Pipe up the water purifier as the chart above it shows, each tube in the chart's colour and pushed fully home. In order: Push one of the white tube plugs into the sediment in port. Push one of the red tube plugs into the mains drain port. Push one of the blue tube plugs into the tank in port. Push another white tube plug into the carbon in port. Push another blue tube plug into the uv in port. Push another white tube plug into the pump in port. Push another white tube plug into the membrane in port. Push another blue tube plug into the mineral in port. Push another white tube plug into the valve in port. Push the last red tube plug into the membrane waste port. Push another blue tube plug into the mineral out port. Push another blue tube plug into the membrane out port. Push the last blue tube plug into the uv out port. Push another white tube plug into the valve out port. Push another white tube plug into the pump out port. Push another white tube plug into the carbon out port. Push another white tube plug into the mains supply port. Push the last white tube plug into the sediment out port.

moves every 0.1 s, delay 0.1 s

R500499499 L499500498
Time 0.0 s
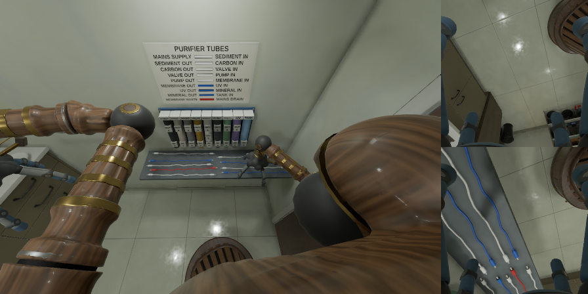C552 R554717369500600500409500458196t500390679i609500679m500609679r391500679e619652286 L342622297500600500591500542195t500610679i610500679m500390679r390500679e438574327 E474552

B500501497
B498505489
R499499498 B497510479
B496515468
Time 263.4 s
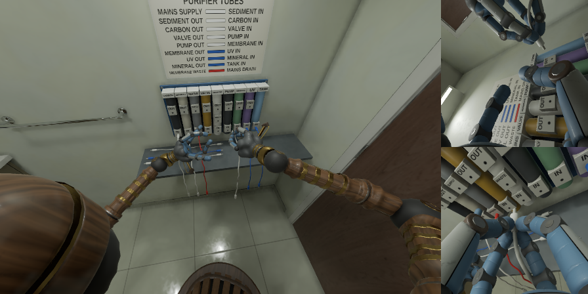C544 R519628398459531586522595477007t500486679i514501679m500513679r487500678e640613289 L479623389591468526535593490025t500522678i646500658m500478679r354500658e367650278 E515544

R497523519502502487500e486490522 L462492494485504519500e449442498
R498522519502501487500e485490521 L462493494486504519500e455439501
R498520519501501488500e485491520 L464493495486503518500e462438503
R498518517501502490500e484493518 L468493495487503517500e467435506
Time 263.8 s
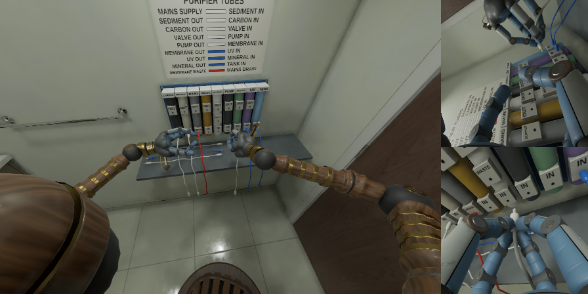C544 R518637406466535587538590478007t500486679i514501679m500513679r487500678e636609296 L464622387597498526510595470025t500522678i646500658m500478679r354500658e351630276 E515544

R498516515501502491500e485494517 L471493495488503516500e473434508
R499515515501501491500e485494516 L471494496489503515500
R498514516500501493500e486496514 L469494495488503516500
R497512517500501495500 L468493495487503517500
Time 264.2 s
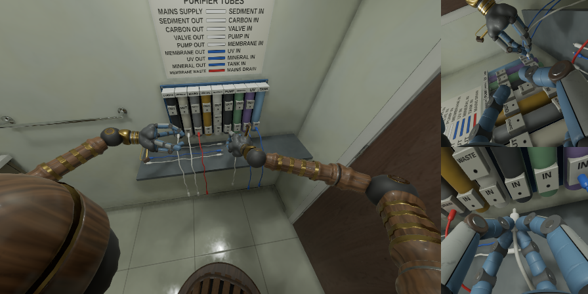C544 R517645414473538588550584479007t500486679i514501679m500513679r487500678e630607304 L450621386595526519486587452025t500522678i646500658m500478679r354500658e338601278 E515544

R498510517501500495500 L468493496486503517500
R498508516501500496500 L466493496485504518500
R498506515 L463493495485504520500
R498504513 L460493495484504521500
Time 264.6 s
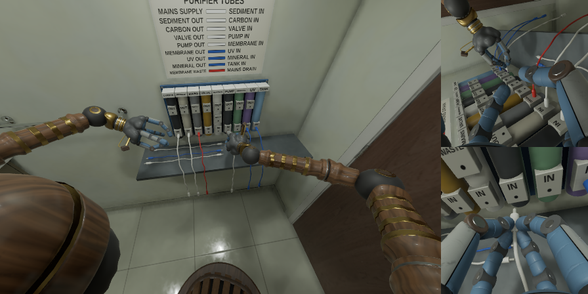C544 R516650422476539589555581479007t500486679i514501679m500513679r487500678e624606309 L434619384584554506462567436025t500522678i646500658m500478679r354500658e335569283 E515544

R500502510 L455493495481504524500
R500501507 L453496496480503526500e524442534
L456505500483499525500
L460518505486493523500
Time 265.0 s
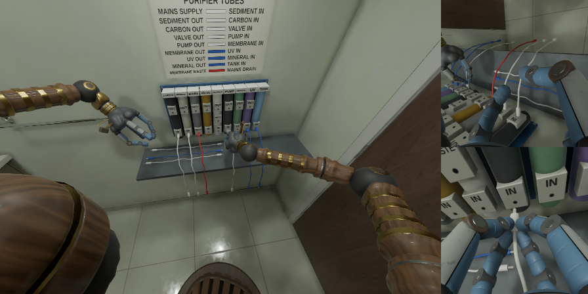C544 R516651427476539589555581479007t500486679i514501679m500513679r487500678e621606311 L413618382559579485442530424025t500522678i646500658m500478679r354500658e342541292 E515544

L465533510491485521500
L470546515496480519500
L473554518499477519500
L478555518501477518500e519489528
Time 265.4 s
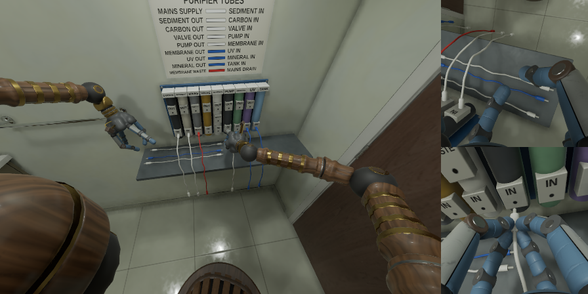C544 R515651427476539589555581479007t500486679i514501679m500513679r487500678e621606311 L396635388537592486458503409025t500522678i646500658m500478679r354500658e349530301 E515544

L484545514502481514500e532475536
L487534511502485511500e544467541
L489525508502489510500e543474538
L494513504501494506500e525489523
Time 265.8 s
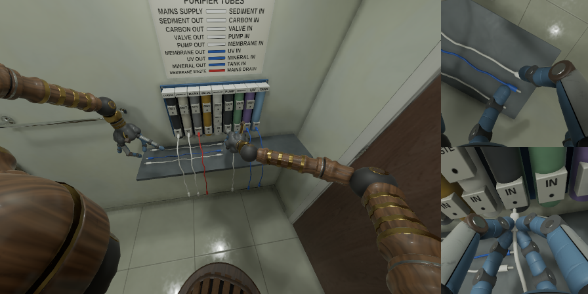C544 R516651427476539589555581479007t500486679i514501679m500513679r487500678e621606310 L388654395521598495484499401025t500522678i646500658m500478679r354500658e363520315 E515544

Le509498509
L499500497
hold
hold
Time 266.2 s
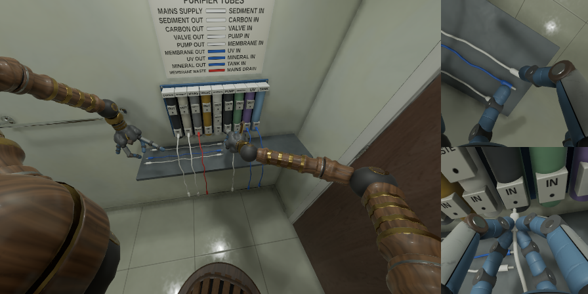C544 R515651427476539589555581479007t500486679i514501679m500513679r487500678e621606311 L387656396518598496487499401025t500522678i646500658m500478679r354500658e369517320 E515544

hold
hold
R502499499 L502499499
R502499499 L502499499
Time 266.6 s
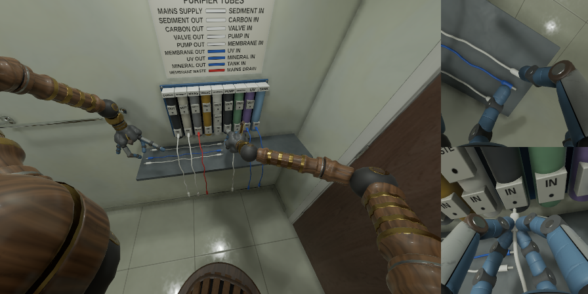C544 R516651427476539589555581479007t500486679i514501679m500513679r487500678e621606310 L387656396518598496487499401025t500522678i646500658m500478679r354500658e369516320 E515544

hold
hold
R501499501 L509499497500500496500e491511499
R500498503 L519499497499501490500e481522495
R498498504500501499500 L532497500498502483500e475534494
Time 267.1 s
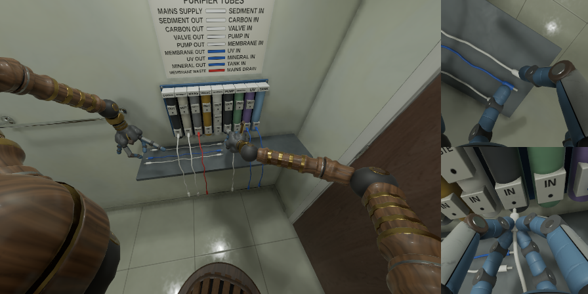C544 R516651427476539589555581479007t500486679i514501679m500513679r487500678e620606310 L389656396520598496487499401025t500522678i646500658m500478679r354500658e367518319 E515544

R498498506 L547493504498502475500
R498499507 L555484506500503469500
R500499507 L556476505504504466500e473553491
R501499504 L555476497511505468500e473548482
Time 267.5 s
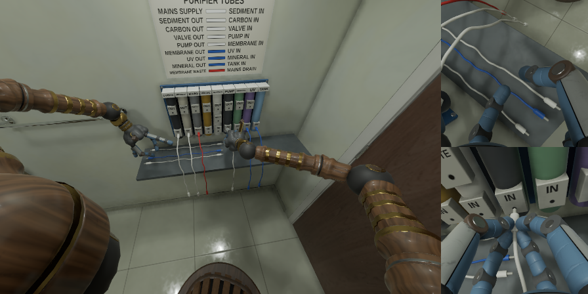C544 R515651430477540589555580478007t500486679i514501679m500513679r487500678e618605312 L409652397552585492483501401025t500522678i646500658m500478679r354500658e356534316 E515544

R501498502 L553483487517505474500e472546473
L545504476519503489500e477531471
L537525468521501502500
R501500501 L532530468523500508500
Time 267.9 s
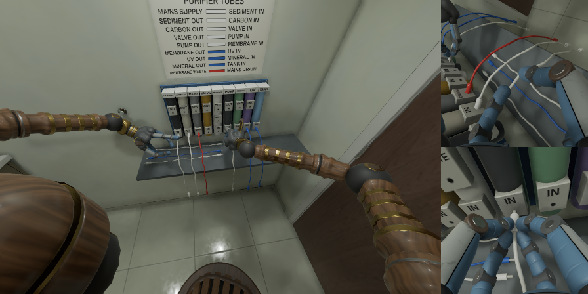C544 R515651432477540589555580478007t500486679i514502679m500513679r487500678e618604313 L432647393577564503480528406025t500522678i646500658m500478679r354500658e345550306 E515544

L529525473525499509500
L528514481527499508500
L528503489529499505500
L526492498531498503500
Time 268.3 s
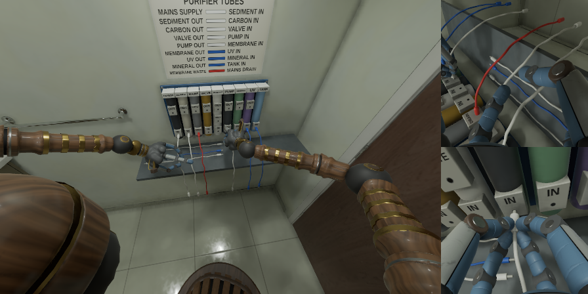C544 R515651432477540589555580478007t500486679i514502679m500513679r487500678e618604314 L445658383570566528476558423025t500522678i646500658m500478679r354500658e342550298 E515544

L524483505533496502500
L521474512533494501500e497522501
L516467517534492500500e497530502
L509462520534490500500e497535502
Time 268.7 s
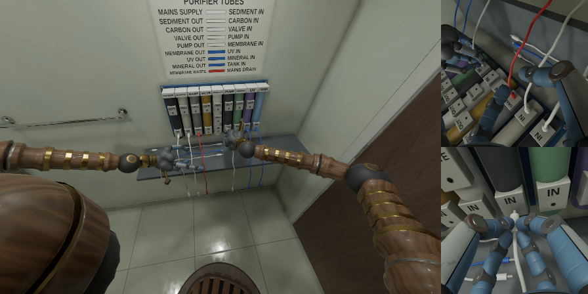C544 R515651432477540589555580478007t500486679i514502679m500513679r487500678e617604314 L455650386565547560476587458025t500522678i646500658m500478679r354500658e340556297 E515544

L502460521533487500500e497541502
Re498501501 L493459519532483501500e500546503
L484460517530480503500
L476464512527476504500
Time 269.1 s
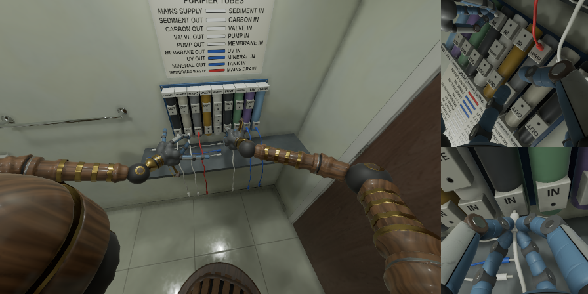C544 R515650432477540589555580478007t500487679i514502679m500513679r487500678e618604314 L455631397550510586479598501025t500522678i646500658m500478679r354500658e339570298 E515544

L469469508525473505500e507555502
L462476504520470507500e509551503
L457484499515468508500e511547503
L454493494509466510500e512544503
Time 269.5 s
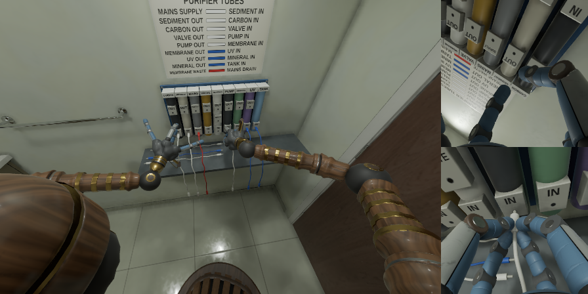C544 R515651432477540589555580478007t500486679i514502679m500513679r487500678e617604314 L440617402515480597464590524025t500522678i646500658m500478679r354500658e341590297 E515544

L452501491503465511500e512539503
L452509489496467514500e511529503
L454514490489469516500e508515507
L456518493482472515500e505500512
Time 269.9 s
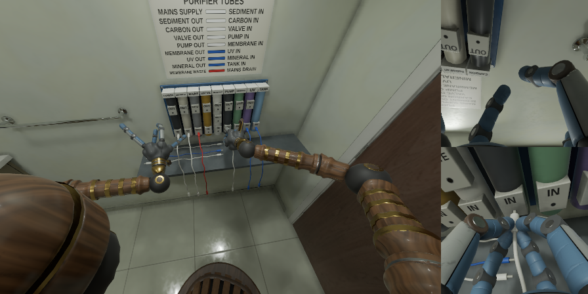C544 R515651432477540589555580478007t500486679i514502679m500513679r487500678e617605314 L417617399472474592440580505025t500522678i646500658m500478679r354500658e345605297 E515544

L457519497477475514500e502493511
L458521502473479512500e500493506
L460523506470482507500e500495504
L462525509470483499500e501502502
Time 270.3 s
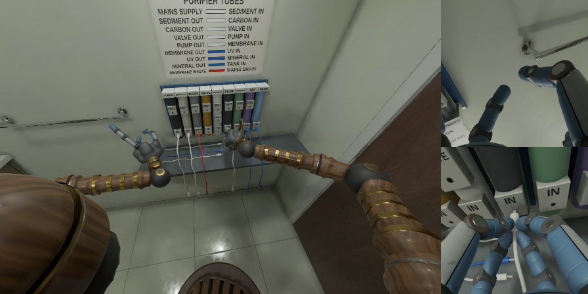C544 R515651432477540589555580478007t500486679i514502679m500513679r487500678e617604314 L397626398444492582430558457025t500522678i646500658m500478679r354500658e345602300 E515544

L465527510472484491500e503508501
L470529509475486483500e505515499
L476530507478487477500e506521497
L482529504481487473500e508525497
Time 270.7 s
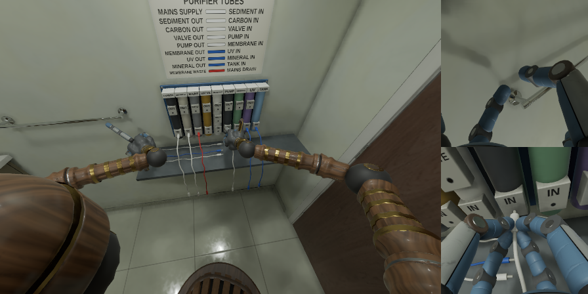C544 R515651432477540589555580478007t500486679i514502679m500513679r487500678e617605314 L380640402428531562449538423025t500522678i646500658m500478679r354500658e346605299 E515544

L488528501484488470500e510527496
L496527499487489468500e511528496
L500526498489489467500e512527497
L504525499489490466500e513526499
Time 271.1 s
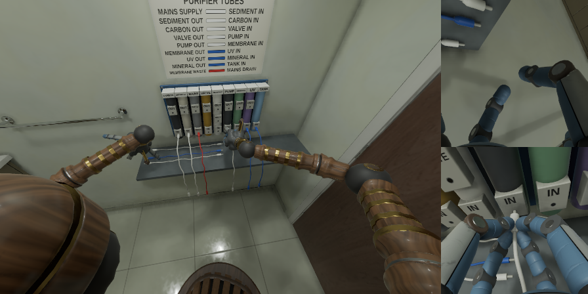C544 R515651432477540589555580478007t500486679i514502679m500513679r487500678e617605313 L375655402443574536481531407025t500522678i646500658m500478679r354500658e350616297 E515544

L506523499489491466500e514523503
L506524501488492470500e508507509
L504523503487493476500e503493515
L503517504489495484500e503492517
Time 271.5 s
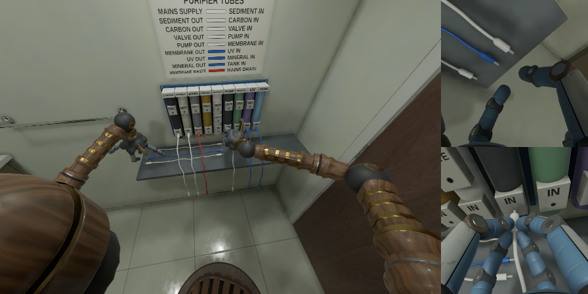C544 R515651432477540589555580478007t500486679i514502679m500513679r487500678e618604313 L378668402484598514508515401025t500522678i646500658m500478679r354500658e354625297 E515544

L501512502492497491500e502491515
L501505501e500492509
L500500499
hold
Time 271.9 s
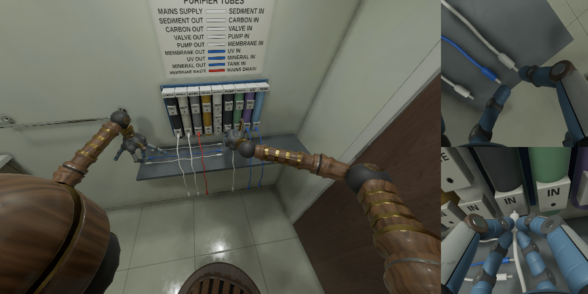C544 R515651432477540589555580478007t500487679i514502679m500513679r487500678e618604313 L380674403500600500515500401025t500522678i646500658m500478679r354500658e355621302 E515544

L500499499500500500500
hold
hold
hold
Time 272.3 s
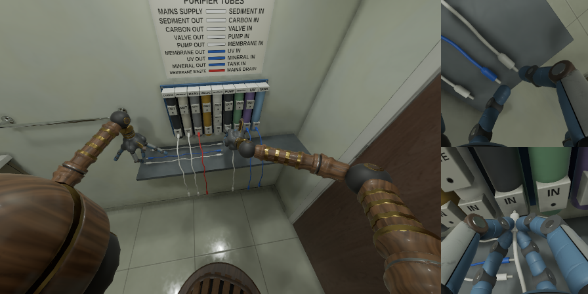C544 R515651432477540589555580478007t500487679i514502679m500513679r487500678e618604313 L379674403500600500515500401025t500522678i646500658m500478679r354500658e355621303 E515544

hold
hold
L499499499
hold
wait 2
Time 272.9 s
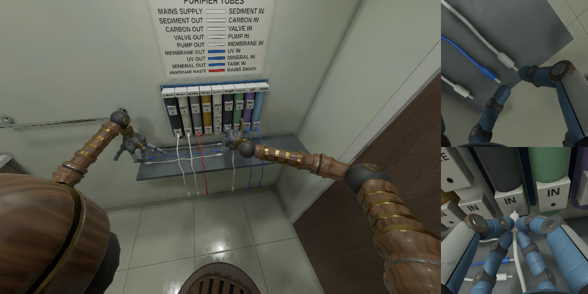C544 R515651432477540589555580478007t500487679i514502679m500513679r487500678e618604313 L379674403500600500515500401025t500522678i646500658m500478679r354500658e355621302 E515544

R500499505 L503503499
R499499510 L505509499
R499500513 L506516499
R499499515 L507520499
R500499517 L505519500500499501500
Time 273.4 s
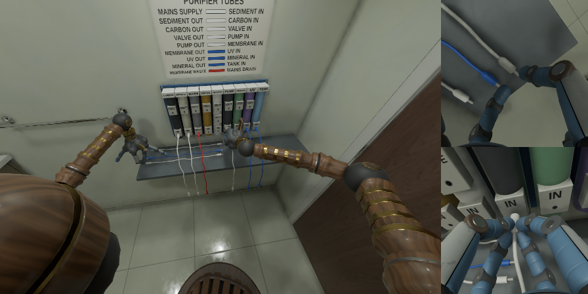C544 R514651434477540589555580478007t500487678i514503679m499514679r487501678e616604315 L380678403500600500515500401025t500522678i646500658m500478679r354500658e356623303 E515544

R500500515 L502515501
R500500512 L501511500500500500500
R501500508 L500507500t500498501m500503500
R502500502 L500503500t500496501m500505500
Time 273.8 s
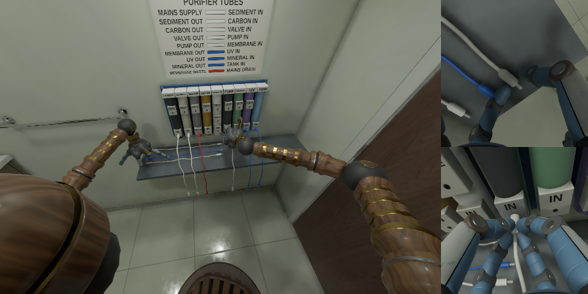C544 R514651436477540589555580478007t500488678i513504678m498515679r487502678e615603317 L381685404500600500516500401025t500522678i646500658m500478679r354500658e358627304 E515544

R502500497 Lt500496500m500505500
R501499497 L500503499t500495500m500505500
Lt500496500m500505500
Lt500496501
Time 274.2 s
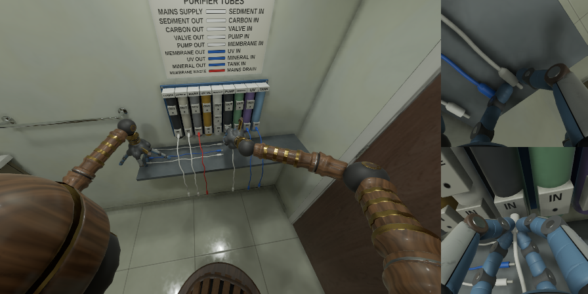C544 R515651434477540589555580478007t500487678i514503678m499514679r487501678e616604315 L381685403500600500515500401013t500517678i646500658m501484678r354500658e358627302 E515544

Lt500495497i498500502m499509495r502500502
R501499498 Lt500488492i493500506m499519487r507500506
Lt500483487m500528480r508500506
R501499498 L501502499i492500506m500526482r508500506
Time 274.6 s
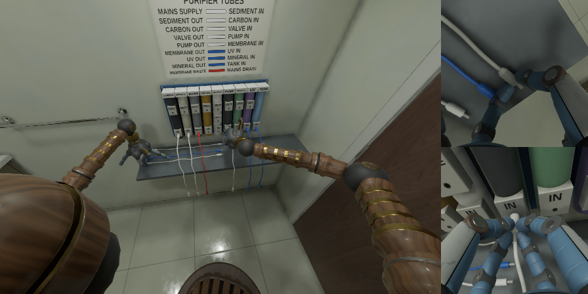C544 R515651434477539589555581479007t500487678i514503679m499514679r487501678e616604315 L381685403500600500515500401009t500515678i644500660m500486678r357500660e358627302 E515544

L501501499t500483489i492500506r508500506
L501498499t500483490i492500506r508500505e499496502
L501494499i492500505r508500505
L501487498i492500505r508500505
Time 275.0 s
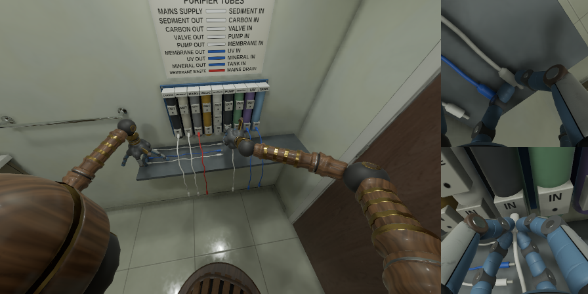C544 R515651434477539589555581479007t500487678i514503679m499514679r487501678e616604314 L382685403500600500515500401008t500514677i634500667m500487677r367500668e358626302 E515544

L501482498t500482489i492500505r508500505
L501484498i492500505r509500505
L501489499m500525483r509500504
hold
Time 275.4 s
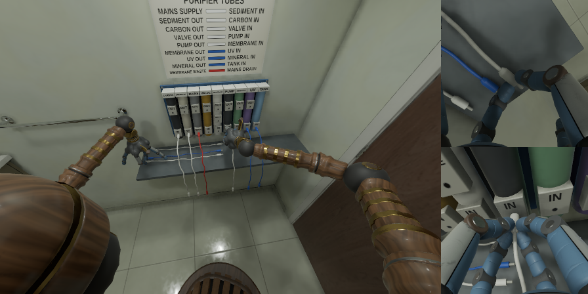C544 R515651434477539589555581479007t500487678i514503679m499514679r487500678e616604314 L382680403500600500515500401008t500514678i624500674m500487677r378500674e357624302 E515544

L500497499
hold
hold
Rt500519488i471497480m501470479r528500481 L502493496501500498500
R501499498t500511492i481497487m501480486r518500488 L504487494501501495500
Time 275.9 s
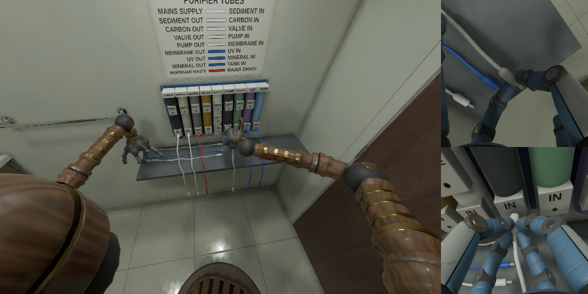C544 R515651434477539589555581479007t500487678i514503679m499514679r487500678e616604314 L382679403500600500515500401008t500514678i621500676m500487677r383500676e356624302 E515544

Rt500495498i500498496m501500495r499500496 L505481490501501492500
R501499499t500485501i514498500m501514500r485500501 L506475487502501489500e493497490
Rt500484501i516498501m502517501r483500501 L508466483503502485500e485487484
R501497497i515499503m501516503r485500503 L510458480503503482500e486489482
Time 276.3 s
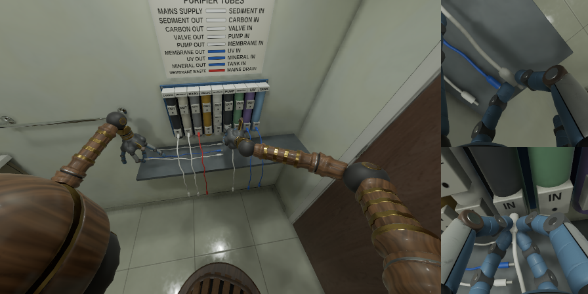C544 R515651434477539589555581478016t500481677i517501677m499516676r483500676e616604314 L384671399511599502514501401008t500514678i621500676m500487677r384500676e354624297 E515544

R501496497t500496500i506500501m500507501r494500501 L512451478504504479500e493499482
R503494496m500501500 L513447478505506477500e497505484
R505489492t500501500 L513445479507508478500e498505487
R507483487 L513444480508510479500e499504491
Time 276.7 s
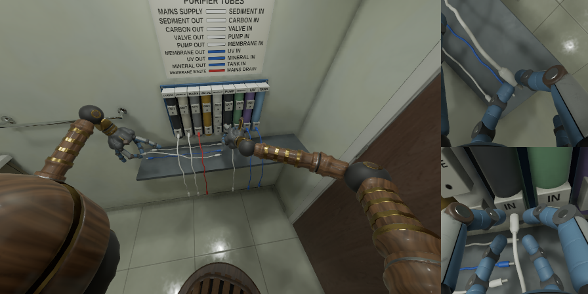C544 R515650434477539589555580478042t500469678i530500679m500530679r470500679e617603314 L390650391540591507508504400008t500514678i620500676m500487677r384500676e350622288 E515544

R511472481 L513442482510512480500e500502495
R515464474500500501500 L513441484512513481500
R521459466500500502500 L512441486513515482500
R526456460500500503500 L512442487515516483500e502498511
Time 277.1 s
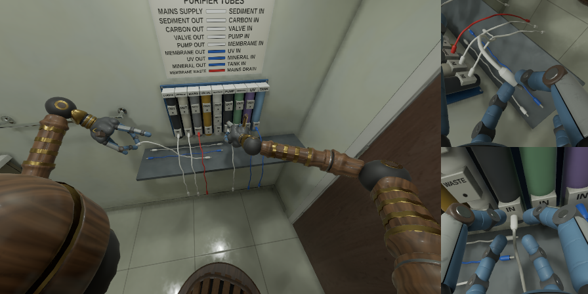C544 R520639425477539589555581479040t500470678i530500679m500530679r470500679e626597310 L396624383566574511495519402008t500514678i620500676m500487677r384500676e349623285 E515544

R531458456500500504500 L514443488516516483500e502497512
R533462454499500505500 L515444489516515484500e504498515
R533465455499500505500e537487462 L520451490516513485500e507503516
R530469458500500505500e533489462 L525460491517511486500e511511513
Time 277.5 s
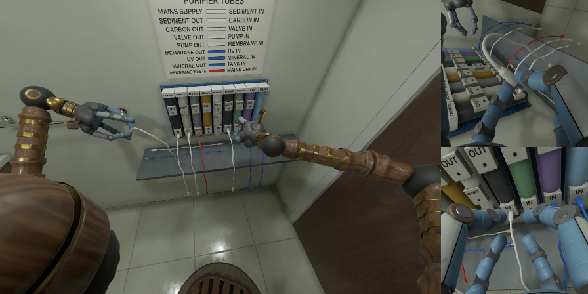C544 R532621407475538589550584478040t500470678i530500679m500530679r470500679e643588297 L402599378584554508480544412008t500514678i620500676m500487677r384500676e350622289 E515544

R522476467e524490470 L532472493518508487500e516521509
R515484479500500502500e515492480 L539482495518504488500m499524484r501500501e525534509
R507492490 L547493497519500489500
R502497497 L553503498519496489500
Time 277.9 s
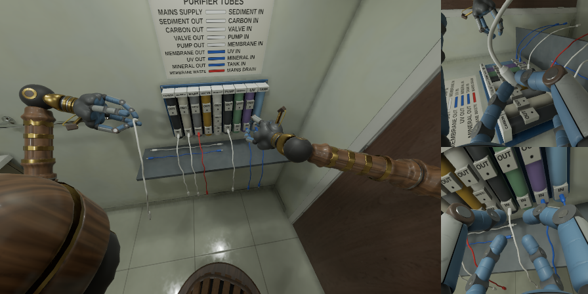C544 R542610393473537589546586478040t500470678i530500679m500530679r470500679e654583283 L415585375593535510481569430007t500514678i620500676m502487677r384500676e356631293 E515544

L555509498519494490500
L555512498519493491500
L554513498518493492500e553548486
L552514499517494493500m496524484e555543484
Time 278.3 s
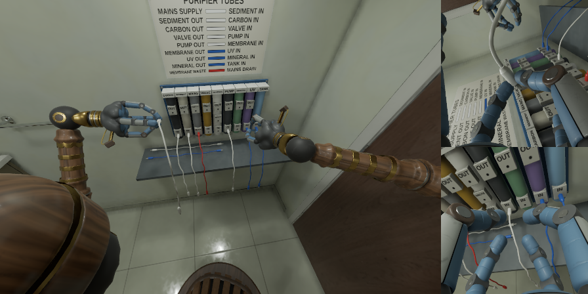C544 R542609392473537589545586478040t500470678i530500679m500530679r470500679e654583282 L439587375595517525497588453007t500514677i620500676m503487677r384500677e376654290 E515544

R500498497500499501500 L550514499516494493500e560540484
R498497494500499502500 L548513500515494492500e564536483
R498495491500500503500 L547512500515494492500
R495491486499499505500 L545515502514495492500
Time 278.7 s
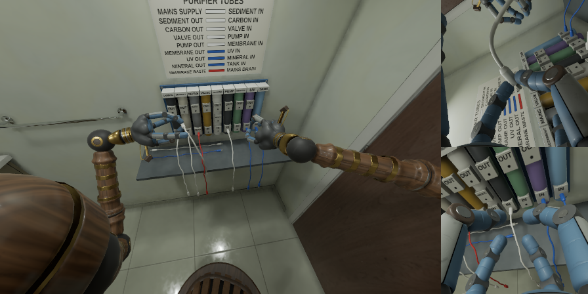C544 R541609391472537589544587478040t500470678i530500679m500530679r470500679e654583282 L461593376593498536511597477007t500514678i620500676m502487677r384500677e402672282 E515544

R492487481499498507500 L542518505513497491500
R489485478498498509500 L542521509513499488500
R485483474498498511500 L542526515514500485500
R481485474498498513500 L540530520513502483500
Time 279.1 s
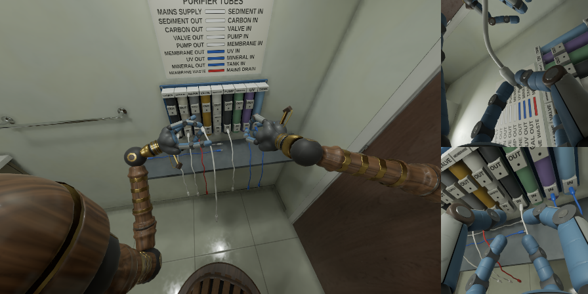C544 R537604384467535587535591477040t500470678i530500679m500530679r470500679e655585279 L480600379589476538527596499007t500514678i620500676m502487677r384500677e431681272 E515544

R478492482498498513500 L534531522511504483500
R475502492498497511500 L527529522509505484500
R472511502498497510500e483536510 L519525520507505486500
R472516508498498509500 L513520516505505489500
